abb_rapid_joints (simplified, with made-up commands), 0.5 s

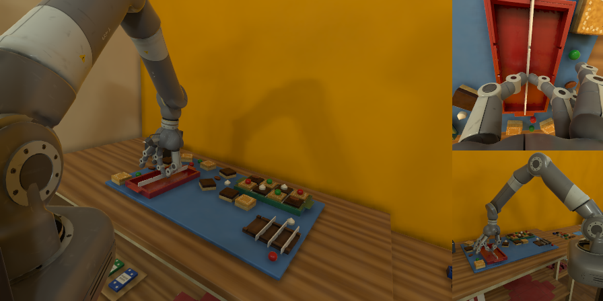R joints 10 43 -3 92 -4 52 -84, 658 -104 53, 4 8 -100, 63 77 8, 0, tips 0 -12 175, 30 100 174, 0 10 178, -30 100 174. Torso joints 710. Base. Camera -200 -232 437, 94 -10 -32, -8 -99 9
MoveAbsJ [9.8,42.6,-3.1,91.7,-4.0,52.3,-83.7], v10, fine, tool0;
g_MoveTo 0.0;
Set_thumb [0.0,-12.4,175.2];
Set_index [30.3,99.5,174.1];
Set_middle [0.0,9.6,177.7];
Set_ring [-30.3,99.5,174.1];
Set_torso [709.9];
Set_base [0.0,0.0,0.0];

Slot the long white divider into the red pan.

MoveAbsJ [9.9,42.7,-3.1,91.9,-3.9,51.9,-83.7], v10, fine, tool0;
Set_thumb [0.0,-8.7,173.5];
Set_index [30.3,99.4,174.2];
Set_middle [0.0,3.6,174.5];
Set_ring [-30.3,99.4,174.2];
Set_base [0.1,0.0,0.0];
